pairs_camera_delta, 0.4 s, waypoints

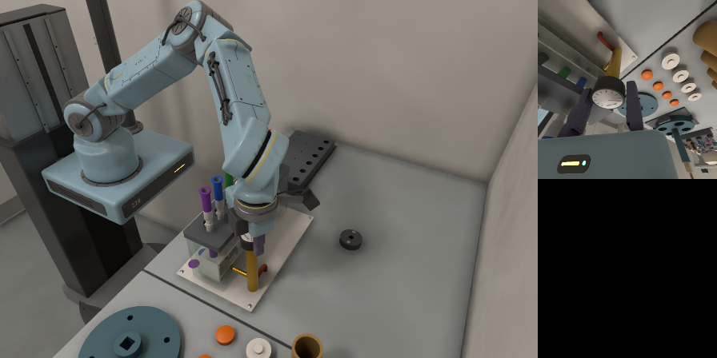R -20 116 645, -1 79 62, 49 54 -68, 48. Camera 1464, 0 -79 -62

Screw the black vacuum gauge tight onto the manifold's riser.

position x=+11 y=-9 z=+12 rotation rx=+0.2 ry=-36.2 rz=-28.8
